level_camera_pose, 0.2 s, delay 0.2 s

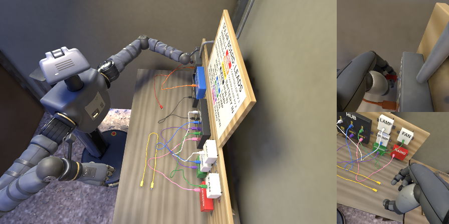R -221 753 216, 3 97 25, 99 0 -12, 24, tips 15 20 125, 15 74 125, 7 43 74, -10 40 66, -21 39 60. L 226 909 1082, 58 78 25, 39 0 -92, 0, tips 5 -45 121, 15 -64 127, 6 -45 63, -10 -43 55, -22 -42 51. Base. Camera 1116, 4 83 56, 100 -5 0
R445688304503597525599500488024t500500500i500500500m500500500r500500500l500500500 L556727520558578525539500408000t500500500i500500500m500500500r500500500l500500500 B500500500

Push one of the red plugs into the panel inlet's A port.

R445688304503597526599500488023l500501500 L559727519558577526542499409000t514473487i508543478
